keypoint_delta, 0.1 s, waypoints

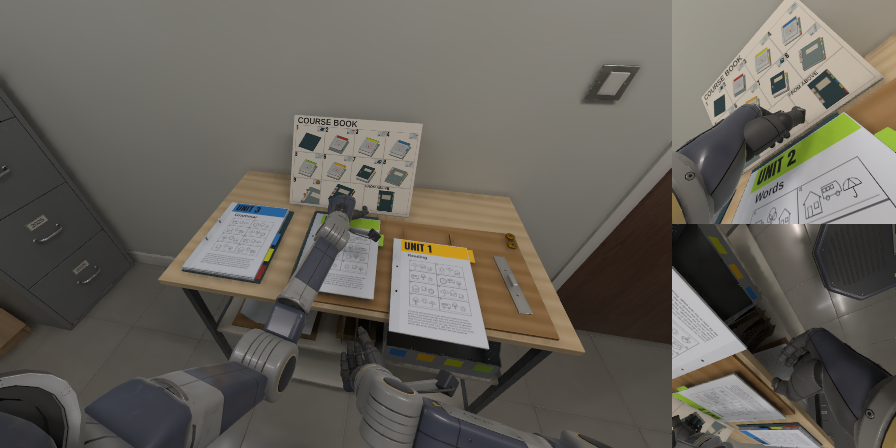R 55 566 265, -17 26 95, 6 97 -25, 26, tips 15 26 124, 21 67 126, 4 67 125, -12 68 121, -28 70 109. L 39 558 668, 7 82 57, -17 57 -80, 0, tips 64 -73 92, 21 -68 126, 4 -67 125, -12 -66 122, -27 -68 109. Base. Camera 595, 0 66 75, 100 0 0

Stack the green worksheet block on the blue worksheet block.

R500500500500504499500496501t500499501i500500500m500501499r500501500l500500500 L498515487500500501500500501t508502498m500500500r500499500l501500500 B500499500
